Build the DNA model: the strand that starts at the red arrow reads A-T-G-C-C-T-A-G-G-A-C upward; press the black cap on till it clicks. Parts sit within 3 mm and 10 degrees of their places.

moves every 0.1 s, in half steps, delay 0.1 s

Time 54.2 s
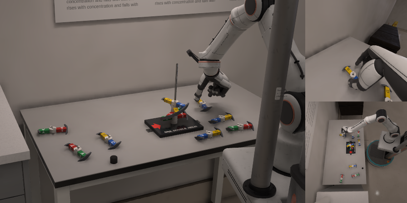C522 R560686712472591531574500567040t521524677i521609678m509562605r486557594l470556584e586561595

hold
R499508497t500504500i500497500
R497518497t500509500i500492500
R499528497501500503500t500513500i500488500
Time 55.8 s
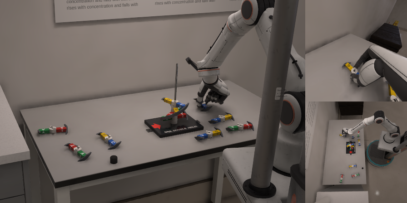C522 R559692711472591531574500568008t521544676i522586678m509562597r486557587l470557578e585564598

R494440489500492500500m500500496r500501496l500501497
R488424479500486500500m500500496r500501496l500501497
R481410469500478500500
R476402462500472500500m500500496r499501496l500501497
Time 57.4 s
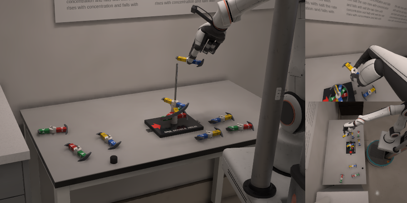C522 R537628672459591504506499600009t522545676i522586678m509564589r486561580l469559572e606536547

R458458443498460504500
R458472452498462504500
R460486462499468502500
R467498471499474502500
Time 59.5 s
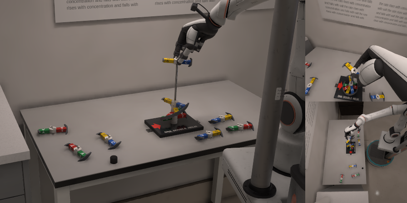C522 R525628658460591488473500596009t522545676i522586678m509564589r486561580l469559572e606536546

R503506499
hold
hold
hold
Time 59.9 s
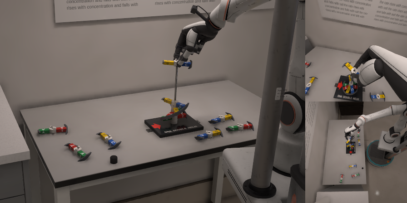C522 R525629658459591488473500596009t522545676i522586678m509564589r486561580l469559572e606536546

R501518498
R501544498
R500570500
R503586499
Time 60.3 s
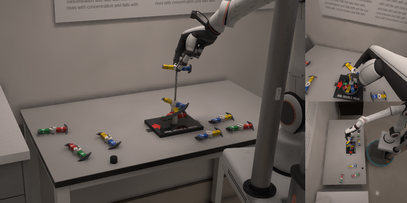C522 R525638658460591488473501596009t522545676i522586678m509564589r486561580l469559572e604537550

R503588499
R503584499
R503578499502502501500
R503570499
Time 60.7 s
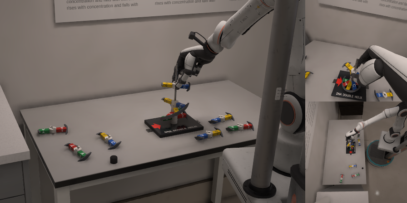C522 R525657658459591488473501596009t522545676i522586678m509564589r486561580l469559572e600539559

R503550499
R503532499
R503520499
R501510498
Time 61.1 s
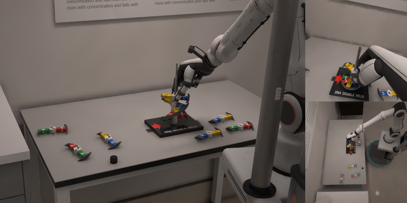C522 R525666658459591488473500596009t522545676i522586678m509564589r486561580l469559572e598541564

R501504498
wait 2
Rt501511497i502488496
R501496498t500504499i500496499
Rt500499500i500501500
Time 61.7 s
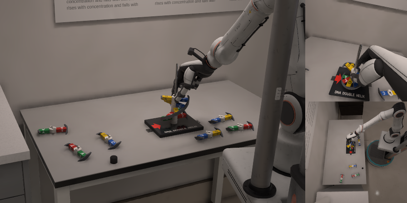C522 R525666658459591489473500596009t521544676i522587678m509564589r486561580l469559572e597541564

R501494498t500499500i500501500
R503486499t500498500i500502500
R505478498t501498500i500502500
R511466501t500494500i499507500m500499502r500499502l500499502
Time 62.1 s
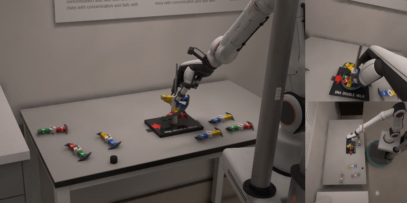C522 R525665658459591489473500596013t521542676i522589678m509564589r486561580l469559572e598540563

R517456501t500489500i499511500m500501505r500498506l501496504
R531448504500498500500t500485500i500515500m500500507r500498505l501498507
R549450503500496500500t500487500i500514500m500496508r500498510l501499505
R573468503500494500500m499498510r500499507l501500503
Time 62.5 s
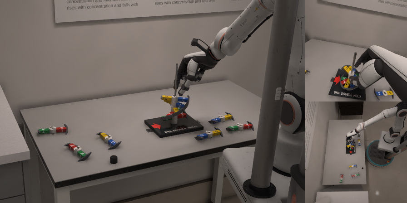C522 R530655658459591489473500596032t521529676i521603678m510564595r486558585l469556578e603538556

R593492499500492500500r500499506l500500502
R601522496500492500500m499501505r500500503l500500502
R598544493498494499500l500500502
R594556493498494499500l501500502
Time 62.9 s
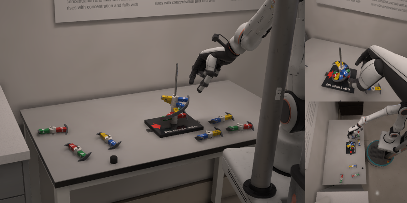C522 R552657658460591486467500595040t521524676i521609678m508562605r486557593l469556581e607538556

R596560494m500500501l501500502
R592560492500496500500l501500503
R593562490
R592558492
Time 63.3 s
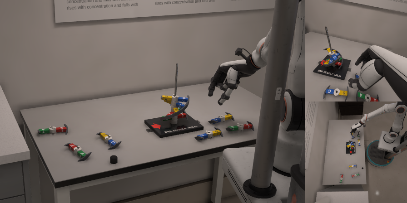C522 R570669657459590485464499593040t521524676i521609678m508562605r486557594l470556584e611540565

R590556491499500497500
R579552492
R565548493
R542538495
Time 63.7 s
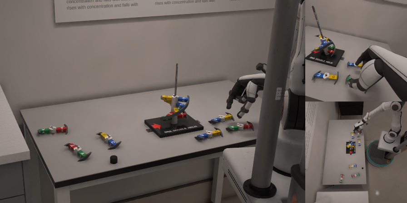C522 R590682655459590485464500593040t521524676i521609678m508562605r486557594l470556584e618544574

R525528498
R510512498
R503502497501500498500
R499498497
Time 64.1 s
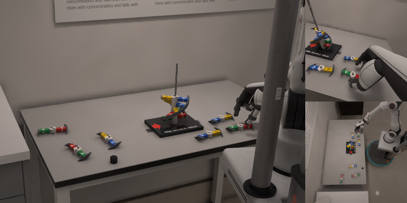C522 R593686655460590484464500593040t521524676i521609678m508562605r486557594l470556584e621546577

hold
hold
hold
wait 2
R498500499
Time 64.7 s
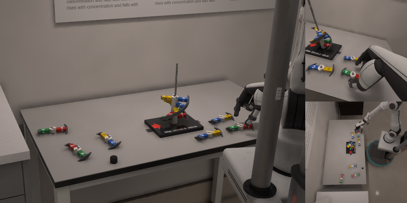C522 R593686655460590485464500593040t521524676i521609678m508562605r486557594l470556584e620546577

hold
hold
hold
R500508496t500506500i500494500
R498520495t500512500i500488500
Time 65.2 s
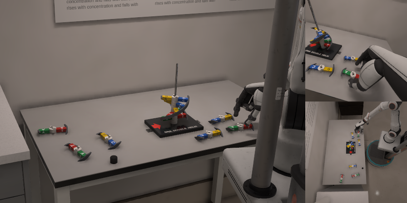C522 R593686655460591485464500593040t521524676i521609678m508562605r486557594l470556584e620546578

R498530495t500512500i500487500
R499534497t500511500i500487500
R501530498t500509500i500487500
R500520500t500509500i501487500
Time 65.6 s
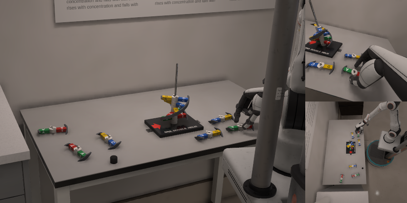C522 R593694654460590484464500593016t521539676i522592679m509562605r486557594l470556584e622549583

R500508500t500509500i500493499
R499502497501500498500t500500499
Rt500506498i501491497m500500497r500500497l500500498
Rt501511496i503485495m500499495r500500496l501500496
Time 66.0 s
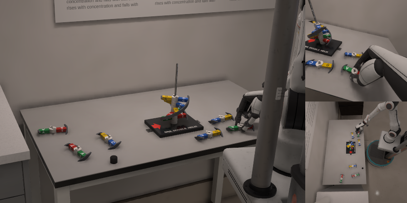C522 R592695655461591485464500593011t522542676i522587678m509562605r486557593l470556584e622550584

Rt501514496i503484495r500500496
Rt501516496i502484495m500500495r500500496l501501496
R501496498m500500495r500500496l501501496
R498484499t501515496r500501496
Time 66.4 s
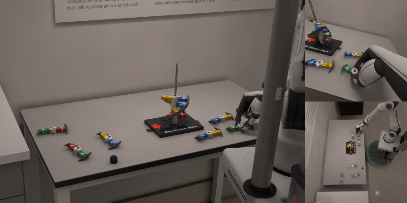C522 R593695654461591485464500593010t522542676i522585678m509562599r486557587l470557579e622550584

R493466497m500500496r500501496l500501497
R482444496500498500500t500511497i501490497m500500496r499501496l500501497
R469426495500496500500t500509498i501492498m500500496r499501496l500501497
R455416492500494500500t500511497i501490497m500500496r499501497l500501497
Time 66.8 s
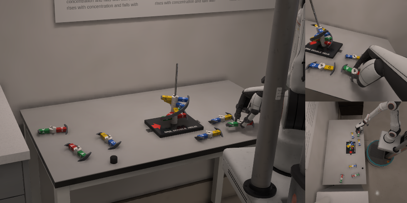C522 R590686654461591485463500593010t522542676i522585678m509562594r486558583l470558575e618544575

R444408492499492502500t501512497i502488496m500501496r500502498
R438408491499492502500t501514497i503486496r500502498l500501498
R434408494499492502500t501516496i503485495m500502498
R434410491499492502500r499502499
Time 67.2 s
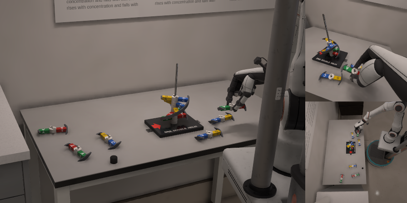C522 R578667652462591483459500591010t522542676i523585678m509563590r486560580l469559572e612538559

R433410493499492502500
R433410493499492502500
R434410494499492502500
R434412496499492502500
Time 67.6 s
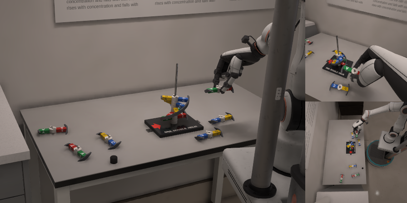C522 R563648651463591481454500589011t522542676i523585678m509564589r485561580l469559572e609536547

R432414499498492504500
R430416503498494504500
R428420508499496502500
R421430514
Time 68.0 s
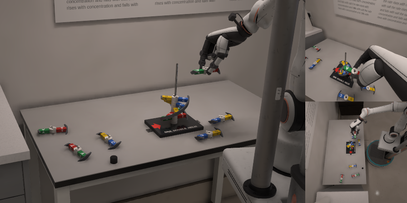C522 R546627651464591479450501586011t522542676i523585678m509564589r485561580l469559572e609536543

R416446520
R420476525501502503500
R431502525501504503500
R454518518501504503500
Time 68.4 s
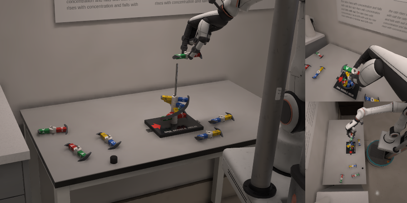C522 R530621656464591479450501587011t522542676i523585678m509564589r485561580l469559572e605537549

R475518511
R492512503
R502504501501502503500t501513496i501488496
Rt501508498i500493498m500500499r500501499
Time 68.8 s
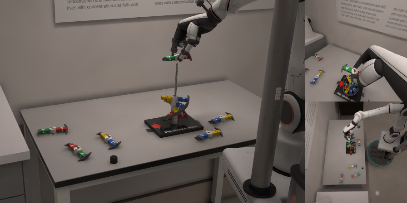C522 R524624658464591479451500587011t522542676i523585678m509564589r485561580l469559572e604537552

Rt501506499i500494499
hold
Ri501493498
R501498498m500500501
